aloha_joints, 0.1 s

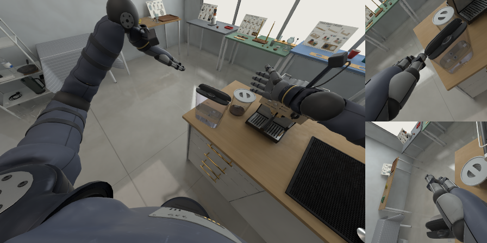R joints 79 63 -80 122 36 -30 160, 579 -112 400, 35 94 -4, 86 -33 -39, 30, tips 56 104 75, 27 143 97, 4 153 102, -18 145 97, -40 120 89. L joints 70 42 -37 105 74 -102 15, 529 203 367, -10 7 -99, -82 56 12, 30, tips 55 -104 75, 27 -144 97, 4 -154 102, -18 -145 98, -39 -121 88. Torso joints 845. Base. Head 14 52. Camera 124 19 649, 60 15 -79, 25 -97 0
[1.219, 0.737, -0.651, 1.831, 1.286, -1.777, 0.257, 0.31, 0.055, -0.104, 0.075, 0.027, -0.144, 0.097, 0.004, -0.154, 0.102, -0.018, -0.145, 0.098, -0.039, -0.121, 0.088, 1.386, 1.101, -1.388, 2.123, 0.627, -0.518, 2.800, 0.31, 0.056, 0.104, 0.075, 0.027, 0.143, 0.097, 0.004, 0.153, 0.102, -0.018, 0.145, 0.097, -0.040, 0.120, 0.089, 0.845, 0.000, 0.000, 0.000, 0.251, 0.908]

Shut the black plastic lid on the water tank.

[1.217, 0.742, -0.648, 1.836, 1.289, -1.778, 0.257, 0.31, 0.056, -0.104, 0.074, 0.027, -0.143, 0.097, 0.004, -0.154, 0.102, -0.018, -0.145, 0.097, -0.040, -0.123, 0.085, 1.385, 1.101, -1.386, 2.127, 0.625, -0.522, 2.801, 0.31, 0.056, 0.104, 0.075, 0.027, 0.143, 0.097, 0.004, 0.153, 0.102, -0.018, 0.145, 0.097, -0.040, 0.123, 0.085, 0.845, 0.018, -0.001, -0.092, 0.251, 0.908]
